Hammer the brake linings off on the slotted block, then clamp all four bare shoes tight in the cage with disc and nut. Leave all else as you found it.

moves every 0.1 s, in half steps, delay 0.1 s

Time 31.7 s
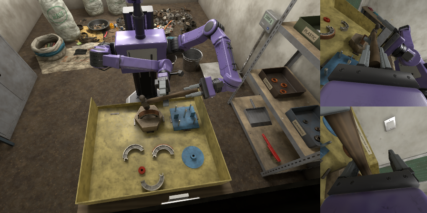C556 R507638355501503400482402497083e423627413 L531640368403520486478459589025e574614458

R495426502e492480510 L498426506
R494416493e493476512 L497416497497500503500
R493402484e494474515 L496404488493502502500
R491392479e495474517 L494392483491502501500
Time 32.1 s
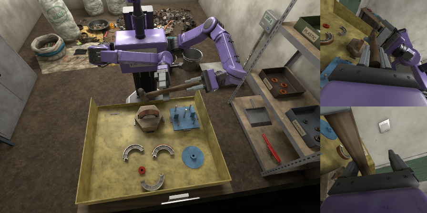C556 R506625355501503400482402497083e422623415 L531627367403520486479461589025e573612459

R490388477e499474519 L493388480491502501500
R489402479e502478516 L494402483
R491422484e504484512 L497424486495500502500
R495450490 L499452491
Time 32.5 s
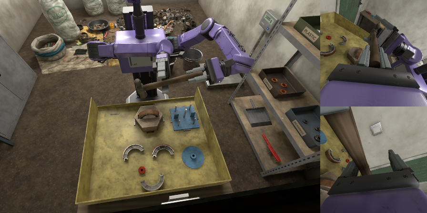C556 R505608351501503400481402497083e422619418 L529610364403521486479465591025e568612454

L501474496
L502488501499500504500
R497494501
L501496503
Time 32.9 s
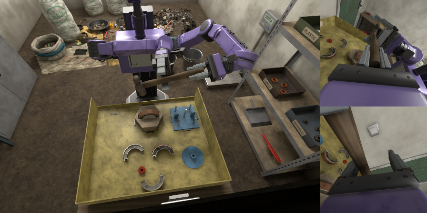C556 R505605350501503400481402497083e423619418 L529607363403520485479466592025e568612453

hold
R501482498 L505494498499500519500
R505456491 L509490493498500544500
R510432487 L511486487495500567500
R514424486e535490520 L510488485496502576500
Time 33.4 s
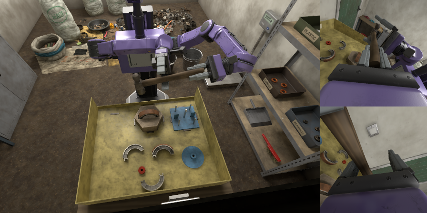C556 R505601349500502400482402497083e425617420 L530606362401505485484464592025e572616453

R513504490e514510497 L507544488502502539500
R507634494e484540464 L501628492508502484500e505514491
R501758496e468572438 L497710497513500432500e484490492
R501842498e484606431 L487768495516500403500e455472483
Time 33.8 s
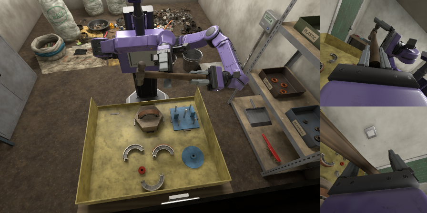C556 R507608347500502400483402498083e424622416 L532617360402489486491461592025e575620451

R501840503e508618441 L486764499515500407500e441468475
R502630507e504546478 L494600504506502468500
R500374504e496456522 L511402504494502538500
R499190504e495396556 L513262510487506578500
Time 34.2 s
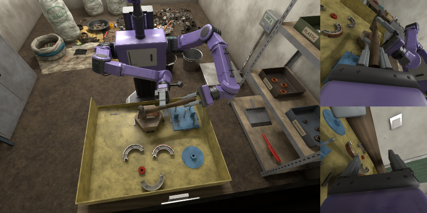C556 R507650346501502400482402498082e424631411 L530650359405527484474461588026e571617450

R499148513e523394573 L507220516483504594500
R495264509 L501326513
R499496502e498498499 L501500503501502503500
R503712497e476558452 L506660496511500444500
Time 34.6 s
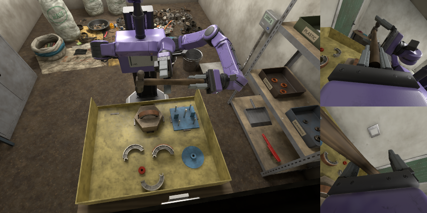C556 R507600348500503400482402497083e426619419 L531612361403483486493462592025e575620452

R505842491e484604431 L499758491515500407500
R501848498e506618440 L491762496515500405500
R498632506e502546477 L496594505505504465500
R497372507e494456521 L509398505494502536500
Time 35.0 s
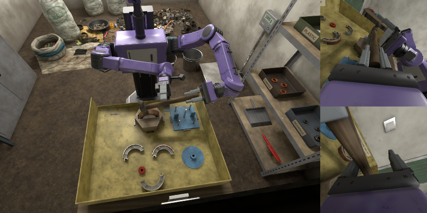C556 R507652346501502400482402498082e425635409 L530650359406529485474462589026e570617449

R500188504e496396554 L512264507487502577500
R502148511e523396573 L508222514483502592500
R497264507 L502324511
R499494504e497498501 L500498504501502503500
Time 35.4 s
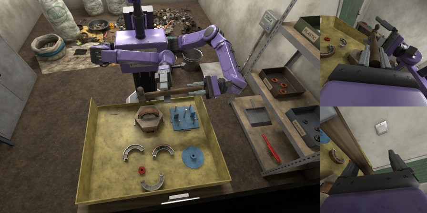C556 R507606347500503400482402497083e427619419 L531616360402488485491461592025e575620452

R503712497e475558454 L504658495510500446500
R503842493e482604431 L497756492516500410500
R501848498e506618440 L491760496515502407500
R498632506e502546477 L495594507506504464500
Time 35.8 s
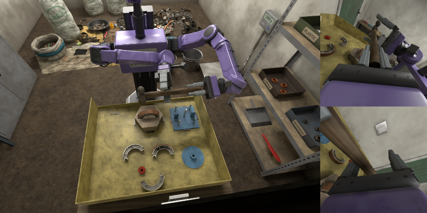C556 R508638346501502400482402498083e424632411 L531641359403519484478461589025e570617450

R498374506e494456521 L508398507495502535500
R500194506e496398554 L512264509487504577500
R502158511e522398571 L508226514483504592500
R497256507e525434553 L503318510490504565500
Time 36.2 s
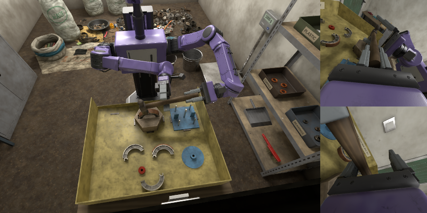C556 R508622347500503400482402497084e425622417 L531627360401502484485461591025e575620452

R499478502e500494504 L499486502500502506500
R501692498e476552456 L503644497509500450500
R504832495e481600433 L498752493515498411500
R501860498e508622436 L491770496516500403500
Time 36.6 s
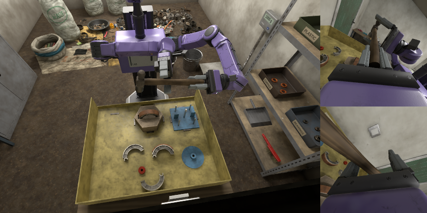C556 R507620347500502400482402498083e424626414 L531627360401502485485461591025e573618451

R499660504e505556472 L494616504508502458500
R498396506e495462517 L509414505495502528500
R500204506e495400552 L513274510487504572500
R501156513e518396569 L508226514482504590500
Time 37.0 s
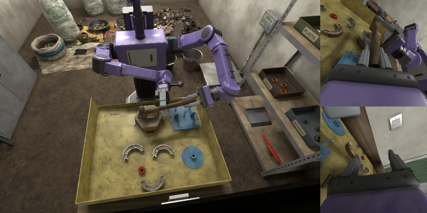C556 R508638346500502400481402498084e424627413 L531641359403517484479460589025e573618451

R495236507e527428558 L504304512488504570500
R497456501e503486510 L499470502499502513500
R501672498e478546462 L504630495509500454500
R504824495e479596434 L500746494515498411500
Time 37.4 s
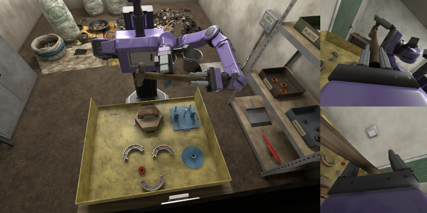C556 R507606348500503400482402497083e425621417 L531616361402488486492461592025e575620451

R503866499e504624435 L491776495517500401500
R500684506e506564468 L494634504507502454500
R497418507e495470513 L506432507496502526500
R499214504e493402551 L513282510489504573500
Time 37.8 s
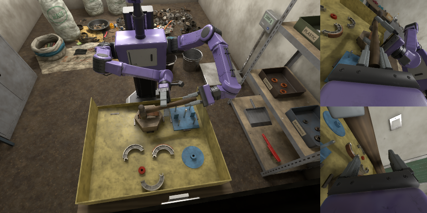C556 R508652346501502400481402498082e425632411 L530651359406529485474462589026e571617450

R500154511e514394570 L510226513483504592500
R495214507e529422563 L504286512487506577500
R497426501e507480516 L500446504496504520500
R501642498e481538467 L505608498508502462500
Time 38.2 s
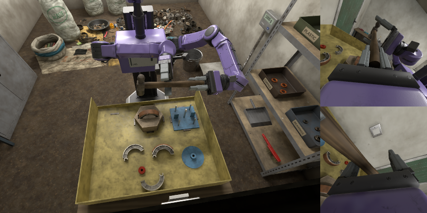C556 R508600348500503400482402497083e428618420 L531611361403482486494462592025e576621451

R504802495e476588435 L502728494515498418500
R501868496e500620434 L491778495517500401500
R499728504e506578462 L492668503507502443500
R498466506e498488506 L503466508497504514500
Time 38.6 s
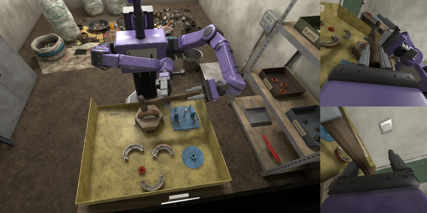C556 R508648347501502400482402498082e426635410 L530648360405528486475462589026e570617449

R497256514e486414542 L512296518493504540500
R491190533e488394558 L505208536495504524500
R483256538e496422550 L494254543499504497500
R481360522 L487356529
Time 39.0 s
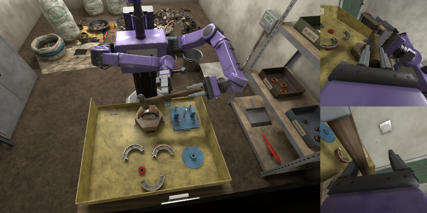C556 R508616350501503400482402497083e424620417 L532618362402516485480461590025e570613453

L493448508
hold
hold
L504496506
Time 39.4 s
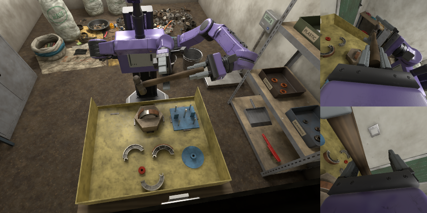C556 R507606351501503400482402497083e424618419 L531607364403520485479462590025e568612454

hold
hold
R498480493 L506496496495502517500
R503456486 L513492490488502541500
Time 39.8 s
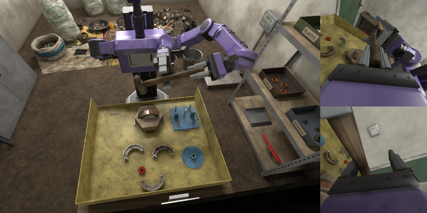C556 R507605352501503400481402497083e424618419 L530607364403520485479462590025e569612453

R505432483 L513486484482502564500
R509422482e533492519 L511488483479500571500
R510502487e512510496 L508544486487500540500e528536489
R507632492e482540463 L504630491498500484500e505514491
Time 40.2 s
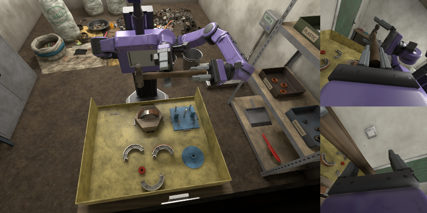C556 R508595348500503400482402497084e429617422 L532605361403482486492467594025e576620452

R503758497e468572438 L502708494508500435500e485494490
R501842498e483604429 L491766495515500405500e458476481
R499842502e508616441 L486762497515500407500
R500632506e504544478 L497598503507500466500
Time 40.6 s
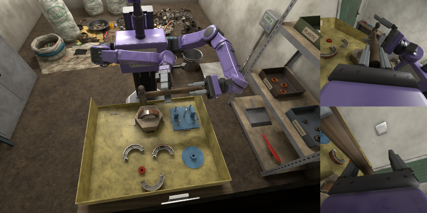C556 R508638347501502400482402498083e425632411 L532641360403520485479468592025e570617449

R500376506e494456521 L511400504494500536500
R500194506e496398554 L514266508487502577500
R501156513e522398571 L508228514483502592500
R496254509e526434555 L503316510490502565500
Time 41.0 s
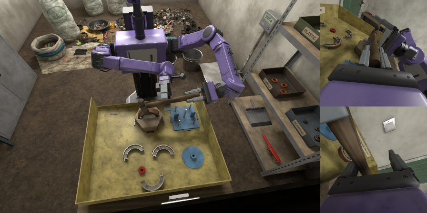C556 R508622347500503400482402497084e426622417 L532627360401502485485467593025e575620452

R497472501e500492506 L500486500500502506500
R501682496e477548459 L505638493508498452500
R503822493e479594434 L499744491514498413500
R503864499e504622435 L491774495517498401500
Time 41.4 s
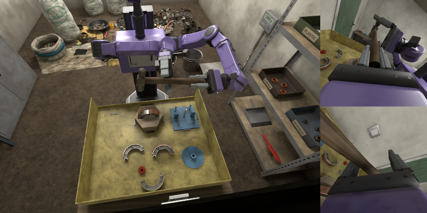C556 R508619347500502400482402498083e425625414 L532626361401501486486468594025e573619451

R500684506e506564468 L494634504508502452500
R497418507e495470513 L508432507498502523500
R499214504e494402549 L512284509489502573500
R500156511e514396568 L508228512483502594500
